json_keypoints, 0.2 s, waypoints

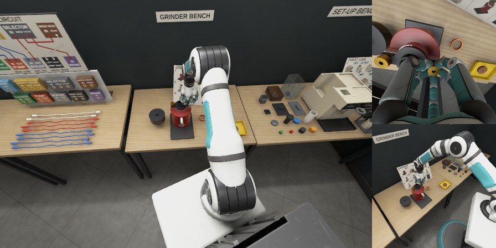R 669 -162 221, 0 0 -100, -89 -45 0, 21, tips 0 -18 146, 17 -7 147, 10 15 146, -12 15 147, -18 -6 147. Base. Camera 10 156 1007, 52 -24 -82, -41 -91 0
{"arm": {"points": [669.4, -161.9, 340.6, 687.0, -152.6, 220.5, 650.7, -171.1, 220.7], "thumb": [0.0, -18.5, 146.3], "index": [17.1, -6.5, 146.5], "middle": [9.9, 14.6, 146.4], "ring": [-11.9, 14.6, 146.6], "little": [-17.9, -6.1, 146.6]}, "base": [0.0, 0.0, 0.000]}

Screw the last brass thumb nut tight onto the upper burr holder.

{"arm": {"points": [669.3, -162.3, 343.6, 686.5, -152.6, 223.5, 650.8, -172.0, 223.7], "thumb": [0.0, -17.8, 145.6], "index": [17.6, -6.6, 145.6], "middle": [9.2, 14.3, 145.7], "ring": [-12.3, 13.8, 146.5], "little": [-18.7, -6.1, 146.4]}, "base": [0.1, 0.1, 0.000]}
